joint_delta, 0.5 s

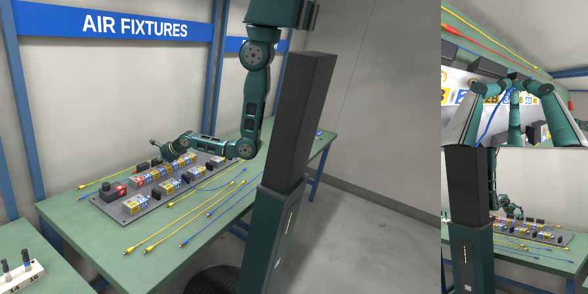R joints -15 -10 99 -1 -43 95, 482 11 106, 67 -49 -56, -29 -86 41, 8, tips 0 -14 152, 7 4 150, -13 8 152. Torso joints 832. Base. Camera -395 875 730, 50 -76 -41, -80 -59 12

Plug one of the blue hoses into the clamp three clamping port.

R506499530512477513492t500503499i501500500m503498498 B500500500
